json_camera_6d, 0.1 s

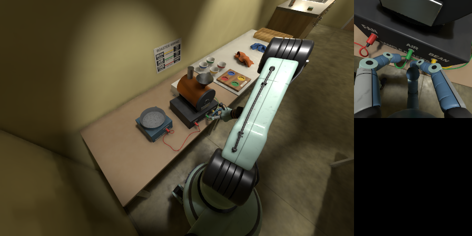R 257 -17 869, -56 5 82, 77 -33 54, 22, tips 0 -36 142, 1 0 142, 18 -10 95. Base. Camera 772, 0 -58 -82
{"arm": {"position": [0.257, -0.017, 0.869], "rotation": [-0.301, -0.941, -0.154, 0.769, -0.335, 0.544], "gripper": 0.022, "thumb": [0.000, -0.036, 0.142], "index": [0.001, 0.000, 0.142], "middle": [0.018, -0.010, 0.095]}, "base": [0.000, 0.000, 0.000]}

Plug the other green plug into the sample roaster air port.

{"arm": {"position": [0.269, -0.028, 0.858], "rotation": [-0.312, -0.934, -0.171, 0.780, -0.355, 0.515], "gripper": 0.022, "thumb": [0.000, -0.035, 0.141], "index": [0.001, 0.000, 0.142], "middle": [0.018, -0.011, 0.095]}, "base": [0.000, 0.000, 0.000]}
